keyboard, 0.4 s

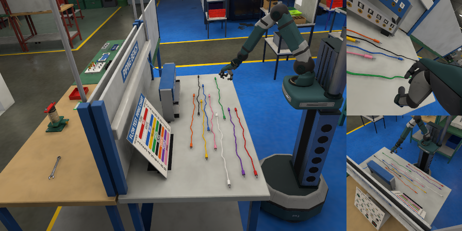R 319 873 1734, 0 100 0, -76 0 65, 15, tips 17 26 106, 17 69 107, 6 43 75. Base. Camera 964, -5 55 83, 100 9 0

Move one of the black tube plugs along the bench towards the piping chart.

B 3 0 0.7
